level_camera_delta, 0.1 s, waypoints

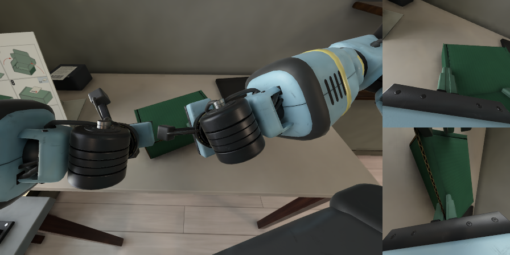R 2 301 274, -26 70 67, -29 -72 63, 2. L -149 305 268, -12 63 77, 98 -3 18, 0. Base. Head -17 48. Camera 395, 0 74 67, 100 0 0

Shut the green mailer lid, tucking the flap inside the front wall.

R498494501498501503498 L499507498500500503500 B500500500 E500499
